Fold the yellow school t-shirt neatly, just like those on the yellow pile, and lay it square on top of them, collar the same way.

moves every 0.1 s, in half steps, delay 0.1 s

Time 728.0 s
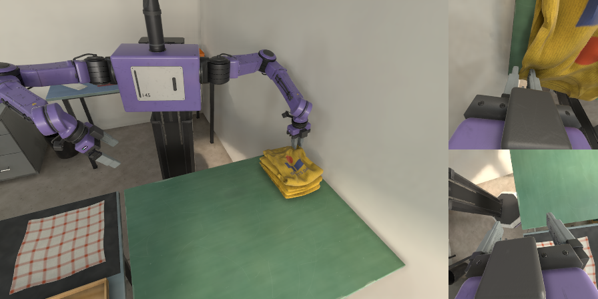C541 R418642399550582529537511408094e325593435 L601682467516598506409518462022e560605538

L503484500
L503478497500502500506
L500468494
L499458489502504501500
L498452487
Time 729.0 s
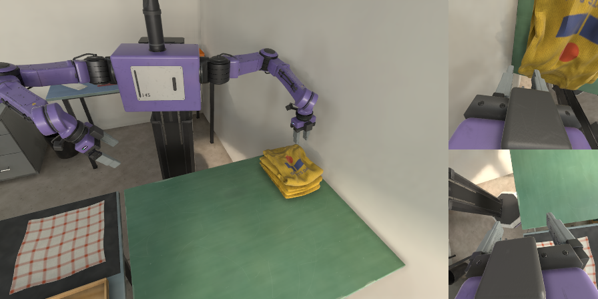C541 R418642399550582529537511408094e325593435 L601669461516599506408517464041e562603535

L504484474
hold
L500498497
hold
hold
L507504471499500504497
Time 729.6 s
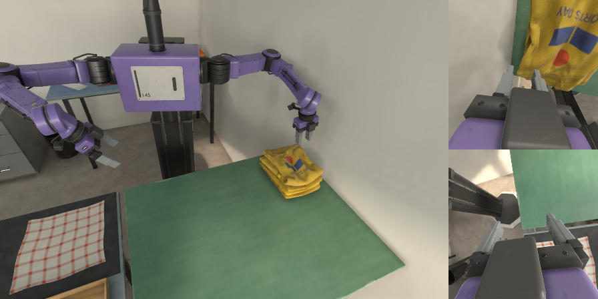C541 R418642399550582529537511408094e325593435 L602666457516598506408517464041e565602532

L515510444496500507500
L521514418496500510500
L522518411495500512497
L520524416495500512500
L516530427494500510497
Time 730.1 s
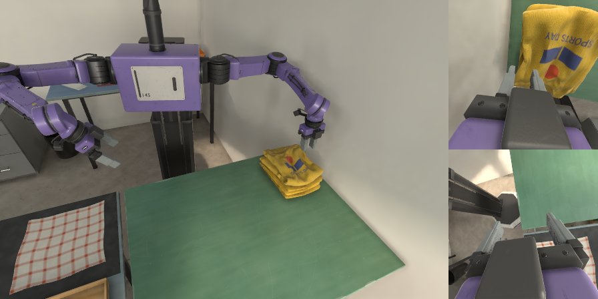C541 R418642399550582529536511408094e325593435 L605668444510599505408511463035e570603522

L514538435494500510500
L514540441495500509500
L510540455
L507538471497502503500
L502538486
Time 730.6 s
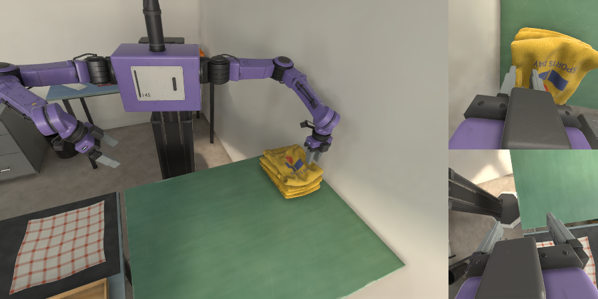C541 R418642399550582529536511408094e325593435 L608676432504600502407504463032e574603508

L501536493
L500532497
L501526498
L500522500500500500497
L500518500
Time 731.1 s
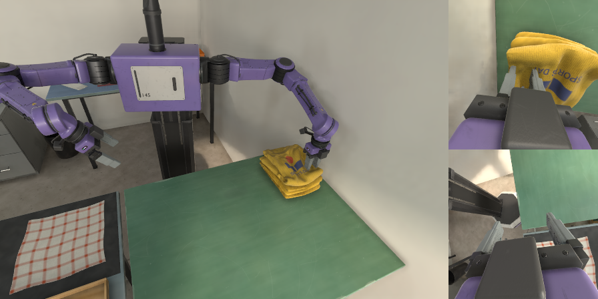C541 R418642399550582529536511408094e325593435 L608683431503600501407504464032e575603505

hold
hold
L500502500500500500490
hold
L500502500500500500510
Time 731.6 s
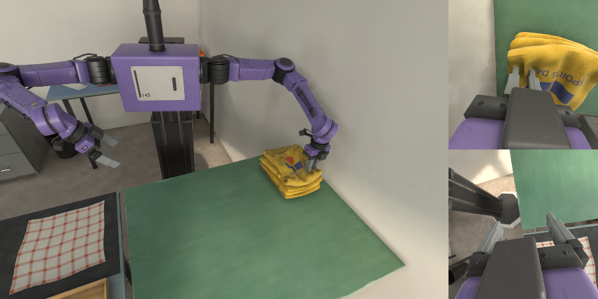C541 R418642399550582529537511408094e325593435 L608684431503600501407503464020e575604504

hold
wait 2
L500504500
L501508498
L502508494
L504506490
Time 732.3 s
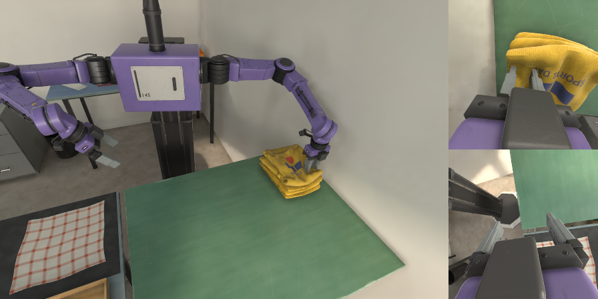C541 R418642399550582529537511408094e325593435 L608685431503600501407503464030e575604504

L506502487
L507502485
L509502484
L506502484
L506502484
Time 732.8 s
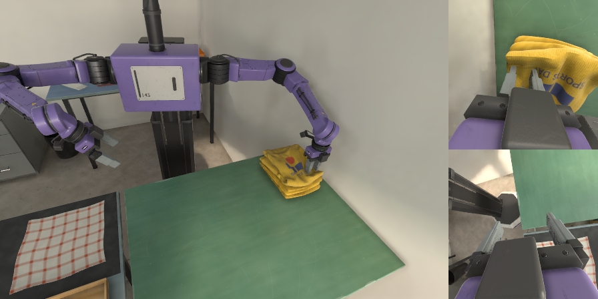C541 R418642399550582529537511408094e325593435 L609685429503600502407503464030e576604501

L508502485
L509502484
L509502484
L506502487
hold
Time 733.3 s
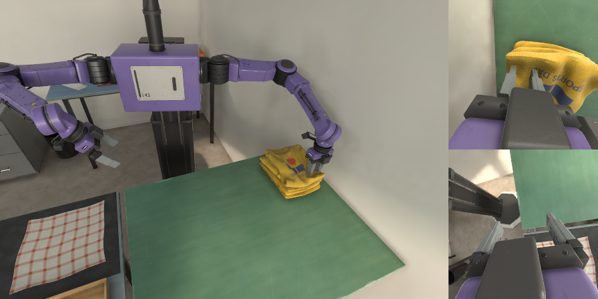C541 R418642399550582529537511408094e325593435 L610685426503600502407503464030e576604498

hold
hold
hold
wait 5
L501494498
L501486498
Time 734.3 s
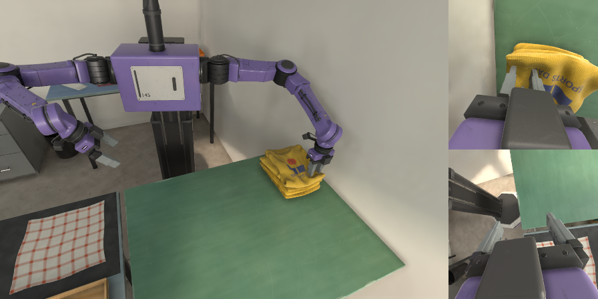C541 R418642399550582529537511408094e325593435 L610685426503600502407504464030e576604497

L500478500
L499472502
L493458502
L487444502499498502500
L483434501
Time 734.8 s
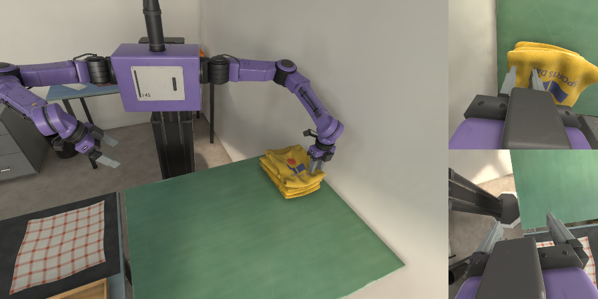C541 R418642399550582529536511408094e325593435 L610680426503600501407503464030e576604499

L479434503499500504497
L465446504
L448460505
L432472505500500503497
L425478507
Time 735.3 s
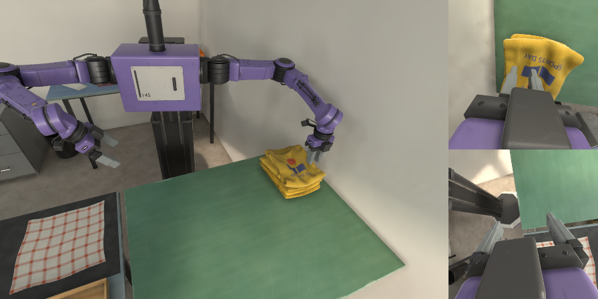C541 R418642399550582529537511408094e325593435 L603669426502600500407502464024e575603504

L424480505500500503497
L428480506
L448486505500500503500
L470492503
hold
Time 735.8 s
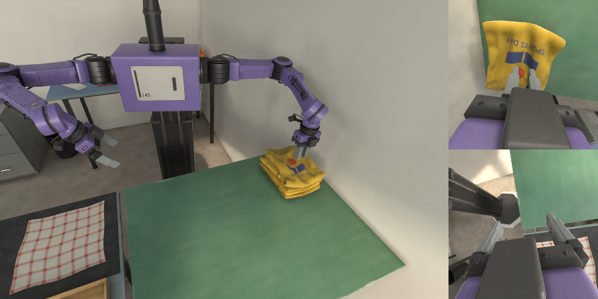C541 R418642399550582529537511408094e325593435 L590665427501600500407500464021e574604509

hold
hold
L481508518500500500497
L464518538
L450524554500500500497
L446526562
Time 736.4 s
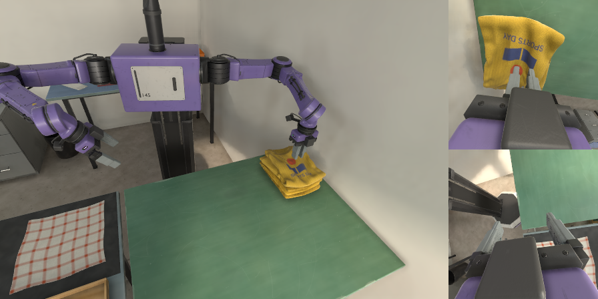C541 R418642399550582529537511408094e325593435 L587666429500600500407500463018e573604512

L445528563500500500497
L446530559
L458536545
L471542530
L481548518
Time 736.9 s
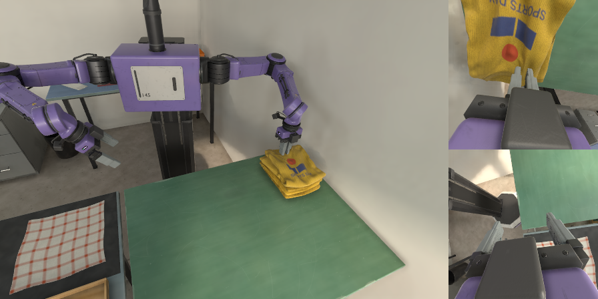C541 R418642399550582529537511408094e325593435 L577671441501600500407501464013e569604524

L489548512
L493542508
L495532503
L497524500
L498520499500500500497
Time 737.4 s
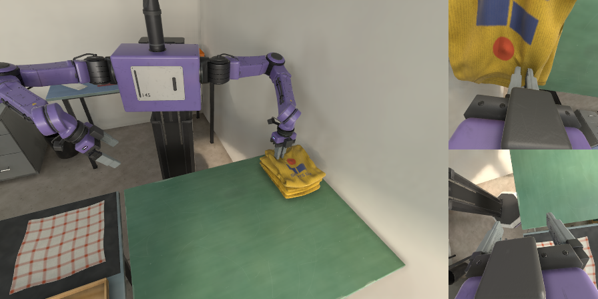C541 R418642399550582529537511408094e325593435 L574680444500600500407500464013e568605525

L498520499
L498520499
L495516496500500500503
L494508492
L491504489
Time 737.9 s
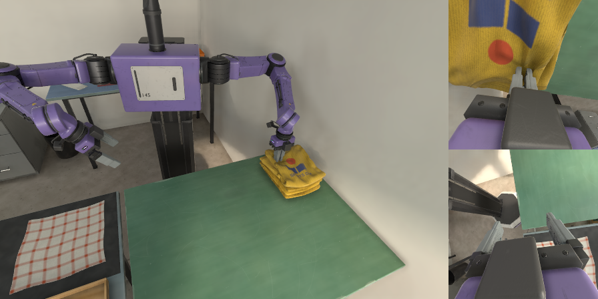C541 R418642399550582529537511408094e325593435 L574684444500600500407500463012e569605524

L491502489
L494502492
hold
hold
hold
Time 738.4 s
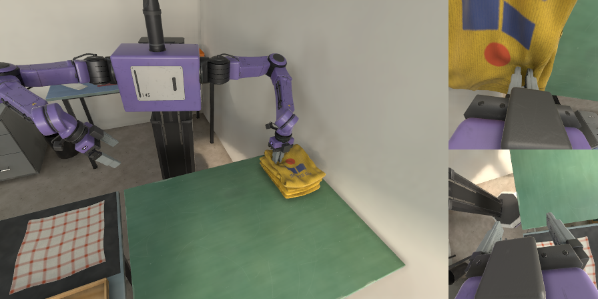C541 R418642399550582529537511408094e325593435 L572685442500600500407500463012e570605522

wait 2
L497500495
L495500493
L494500489
L494502489
L494502489
L495500490
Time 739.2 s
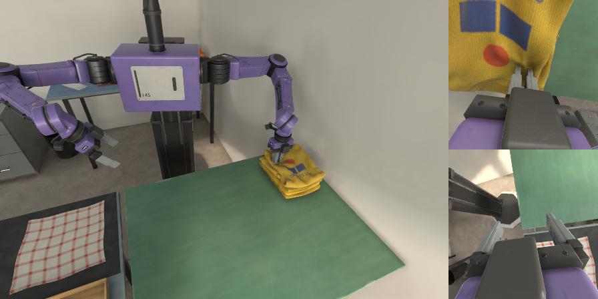C541 R418642399550582529537511408094e325593435 L572685441500600500407500464012e570605520

L495492493
L497484495
L497478497
L501474498
L504464495
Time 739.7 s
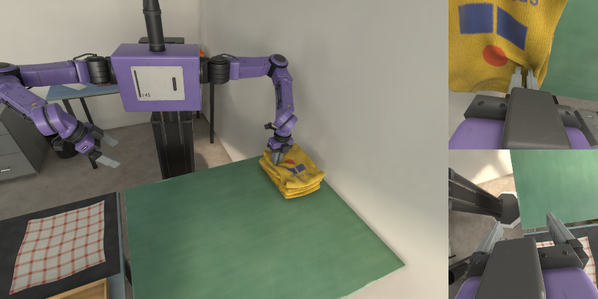C541 R418642399550582529537511408094e325593435 L571683439500600500407500464012e571605520

L507452492
L511444488
L512442484500500500509
L519450466
L526460449500500500509
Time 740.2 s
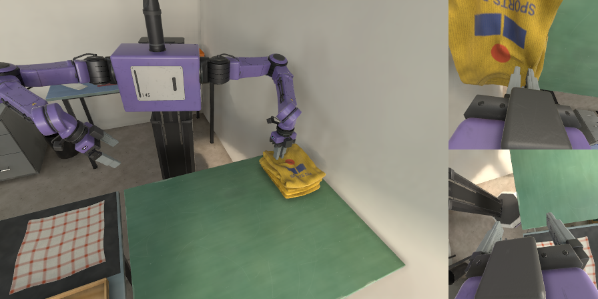C541 R418642399550582529537511408094e325593435 L572674438500600500407500464021e570604520

L534468434
L537474427500500500510
L539474425
L536474428
L526480449
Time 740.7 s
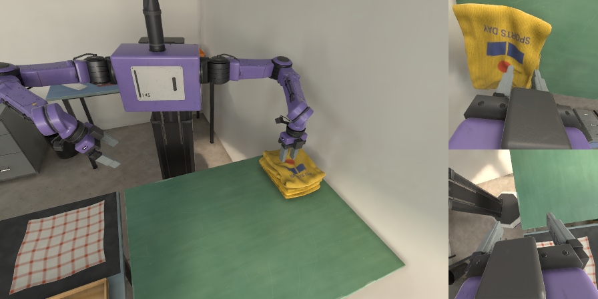C541 R418642399550582529536511408094e325593435 L578667426500600500407500464040e574604509

hold
hold
hold
hold
L507514482
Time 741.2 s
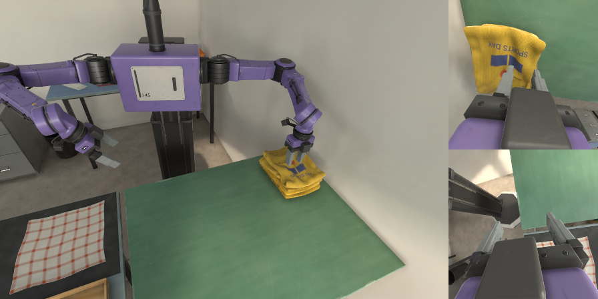C541 R418642399550582529536511408094e325593435 L582665419500600500407500464040e575603502

L513530464500500500503
L518542446
L517548444
L513548458
L507552477
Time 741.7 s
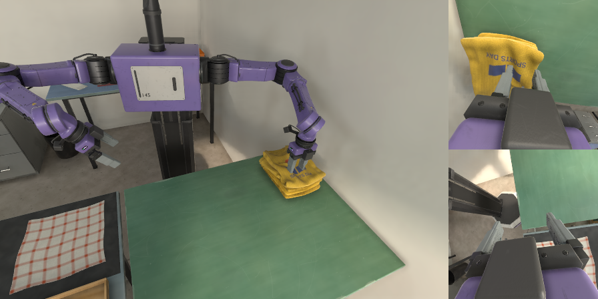C541 R418642399550582529536511408094e325593435 L584670412500600500407500464043e576603495

L504552490
L503552497
L501542498
L501534498
L500526500
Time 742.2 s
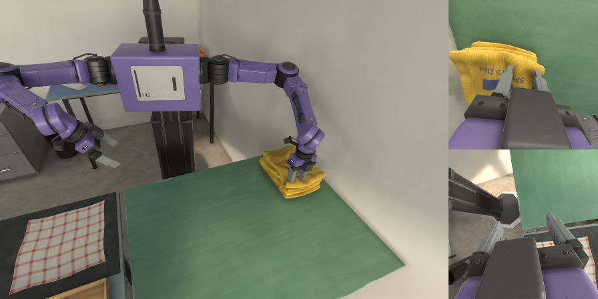C541 R418642399550582529536511408094e325593435 L585680409500600500407500463043e576603490

L500522500
L499520502500500500497
L500520500500500500496
hold
L500508500500500500503
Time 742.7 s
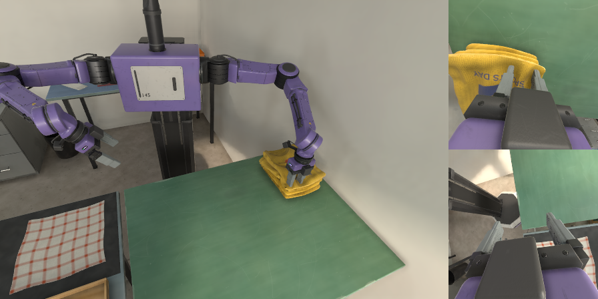C541 R418642399550582529537511408094e325593435 L585685409500600500407500463039e576604488

hold
hold
hold
hold
L500490500
L500476500
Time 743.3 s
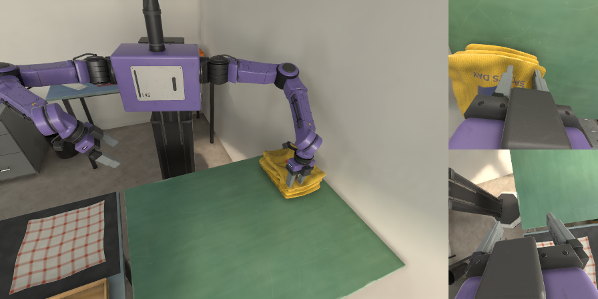C541 R418642399550582529537511408094e325593435 L585685409500600500407500464042e576604488

L500462500
L497452500
L483432507500494500500
L468420512500486500500
L459432517500474500500
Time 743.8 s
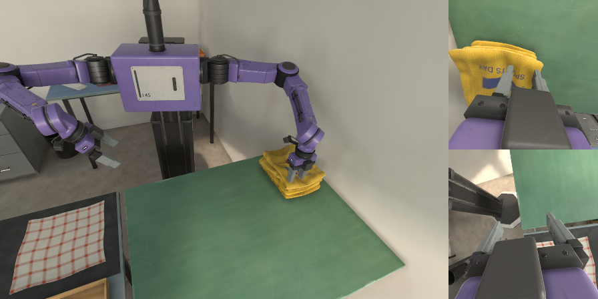C541 R418642399550582529537511408094e325593435 L584677410500600500407500462042e576603490

L456460523500462500500
L455484524500452500500
L456496523500448500500
L456500523502448501500
L456500523502448501500
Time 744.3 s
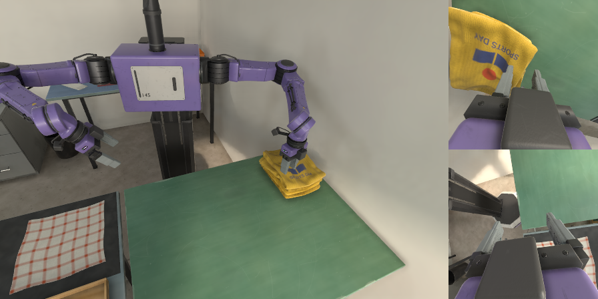C541 R418642399550582529537511408094e325593435 L575670414501600499422500438042e576603497

L458500524502448501500
L458500524500448500503
L458500524500448500500
L458502524500448500500
L461506524500448500500
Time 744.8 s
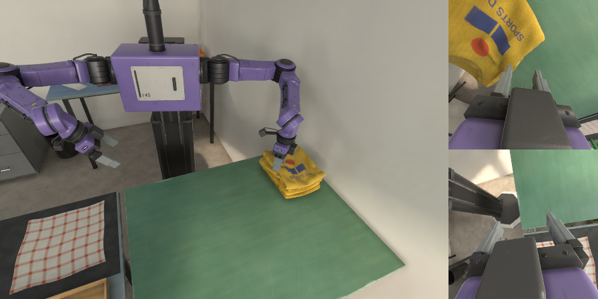C541 R418642399550582529537511408094e325593435 L567670419501600500449500414045e576603501

L465514525500450503500
L469520526500452503500
L472524526500454503497
L472524526500454500500
L472522526500454500500
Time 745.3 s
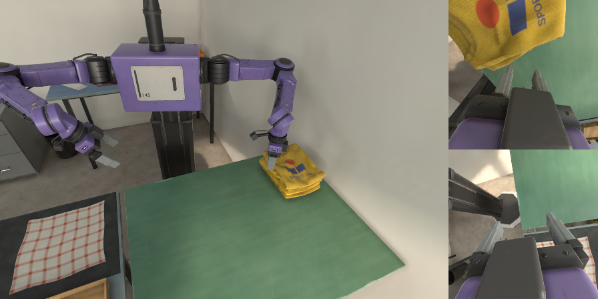C541 R418642399550582529537511408094e325593435 L560673424500600500481500402042e575604505

L471522525500454500500
L471522525500454500500
L472524526500454500500
L472524526500454500497
L472524526500452500500
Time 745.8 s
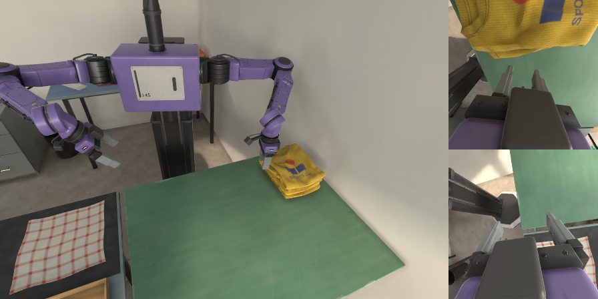C541 R418642399550582529537511408094e325593435 L554677429500600500513500401042e574604508

L472524526500456500500
L480534520500468500500
L489544512500482500500
L498554506
L502554504
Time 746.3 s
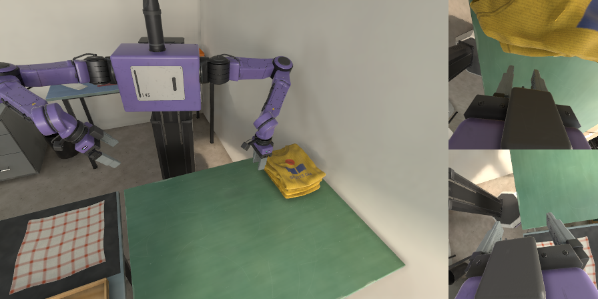C541 R418642399550582529537511408094e325593435 L550684433500600500536500407039e574604509

L502540504
L500522503
hold
hold
hold
